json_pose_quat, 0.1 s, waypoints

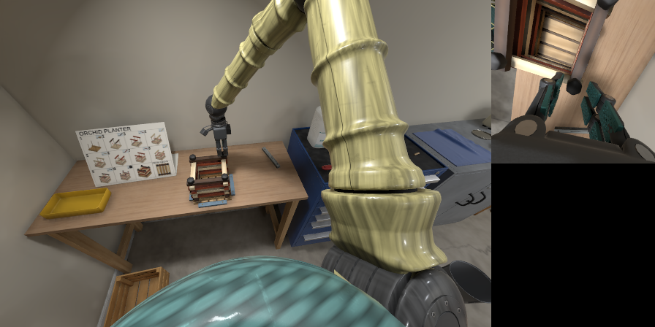R 758 -233 203, 0 0 -100, 96 -28 0, 43. Base. Head -27 46. Camera 121 -38 780, 62 -32 -72, -45 -89 0
{"arm": {"position": [0.758, -0.233, 0.203], "rotation": [0.001, 0.800, 0.601, 0.000], "gripper": 0.043}, "base": [0.000, 0.000, 0.000], "head": [-0.472, 0.803]}

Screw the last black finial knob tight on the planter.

{"arm": {"position": [0.759, -0.234, 0.193], "rotation": [0.002, 0.799, 0.602, -0.002]}, "base": [0.000, 0.000, -0.001]}
